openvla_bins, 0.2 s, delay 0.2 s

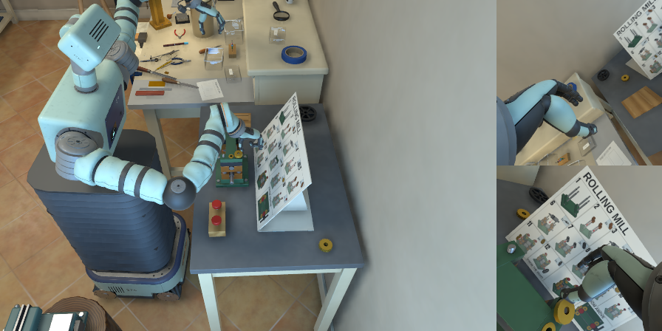R 11 -58 1307, 0 66 75, 98 -14 13, 33, tips 15 9 104, 13 72 105, 5 36 62. L -137 -505 1413, 0 66 76, -99 11 -9, 48, tips 13 -9 104, 17 -69 106, 4 -70 105. Base. Camera 1113, 0 -66 -75

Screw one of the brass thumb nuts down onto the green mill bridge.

128 128 128 128 128 128 118 128 127 128 128 128 128 128 128 128 128 128 128 128 128 128 153 128 128 128 128 128 128 128 128 128 128 128 128
